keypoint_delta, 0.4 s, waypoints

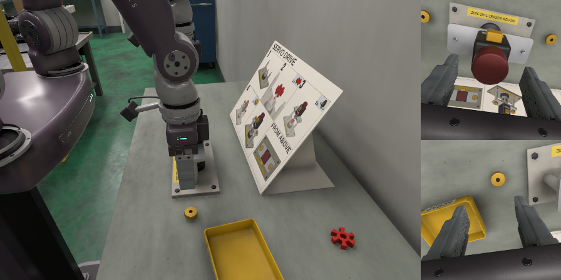R -58 342 408, 0 100 0, -10 0 100, 58. L -73 256 592, 0 100 1, -10 -1 99, 78. Base. Camera 489, -2 55 83, 100 4 0

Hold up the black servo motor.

R500500500500500500500500500 L502527501501500499501500499 B500500500
